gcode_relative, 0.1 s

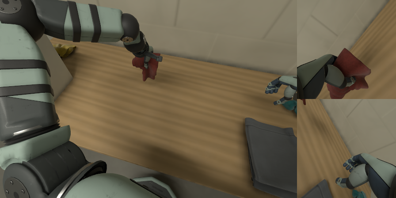R 575 -236 253, -1 0 -100, 90 43 -1, 36, tips 13 15 104, 18 63 106, 3 63 105, -11 64 102. L 569 251 224, 3 1 -100, -99 -15 -3, 25, tips 13 -21 104, 18 -59 105, 3 -59 105, -11 -54 103. Base. Head 26 54. Camera 120 32 651, 52 25 -82, 43 -90 0

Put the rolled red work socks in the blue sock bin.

T1 G91 G1 X0.0 Y0.0 Z0.0 A0.0 B0.0 C0.0 S35.8
T2 G91 G1 X1.2 Y-3.5 Z13.7 A0.0 B-0.5 C-0.6 S24.3
